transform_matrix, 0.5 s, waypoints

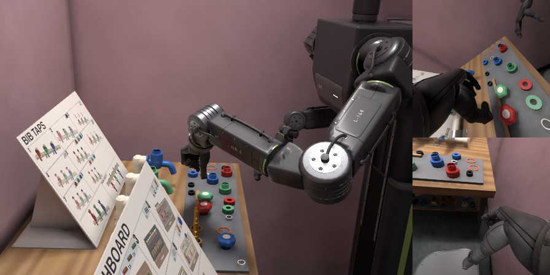R 207 -198 -24, -3 54 -84, 84 -45 -31, 81, tips 13 -10 103, 18 89 104, 3 90 105, -11 90 102, -24 88 86. L 473 75 105, 0 0 -100, -19 98 0, 18, tips 14 -18 90, 14 -61 92, 5 -37 63, -8 -34 56, -18 -33 50. Camera 573 1100 570, -11 -94 -33, -99 10 3
right matrix: 0.543 0.839 -0.027 0.207 0.715 -0.445 0.538 -0.198 0.440 -0.312 -0.842 -0.024; gripper: 0.081; thumb: 0.013 -0.010 0.103; index: 0.018 0.089 0.104; middle: 0.003 0.090 0.105; ring: -0.011 0.090 0.102; little: -0.024 0.088 0.086
left matrix: -0.981 -0.192 -0.004 0.473 -0.192 0.981 0.002 0.075 0.004 0.003 -1.000 0.105; gripper: 0.018; thumb: 0.014 -0.018 0.090; index: 0.014 -0.061 0.092; middle: 0.005 -0.037 0.063; ring: -0.008 -0.034 0.056; little: -0.018 -0.033 0.050

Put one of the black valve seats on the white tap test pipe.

right matrix: 0.541 0.841 -0.028 0.207 0.717 -0.443 0.539 -0.198 0.440 -0.311 -0.842 -0.025
left matrix: -0.939 0.345 -0.002 0.488 0.345 0.939 0.002 -0.013 0.003 0.001 -1.000 0.044; index: 0.014 -0.061 0.091; ring: -0.008 -0.034 0.055; little: -0.018 -0.033 0.051
